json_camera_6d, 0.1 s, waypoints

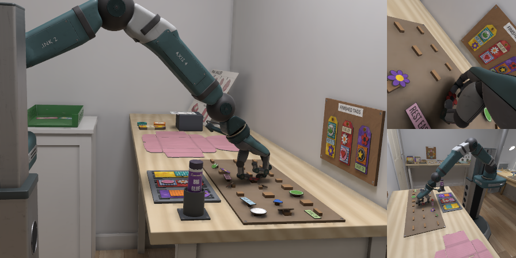R 166 144 1202, -2 99 13, 93 -2 36, 10, tips 18 28 106, 18 63 108, 6 43 69. Base. Camera 343, 4 -98 -17
{"arm": {"position": [0.166, 0.144, 1.202], "rotation": [-0.361, -0.130, 0.924, 0.932, -0.024, 0.361], "gripper": 0.010, "thumb": [0.018, 0.028, 0.106], "index": [0.018, 0.063, 0.108], "middle": [0.006, 0.043, 0.069]}, "base": [0.000, 0.000, 0.000]}

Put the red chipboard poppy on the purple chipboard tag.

{"arm": {"position": [0.166, 0.144, 1.202], "rotation": [-0.361, -0.130, 0.924, 0.932, -0.024, 0.361], "gripper": 0.008, "thumb": [0.018, 0.029, 0.105], "index": [0.019, 0.060, 0.107], "middle": [0.006, 0.043, 0.069]}, "base": [0.000, 0.000, 0.000]}
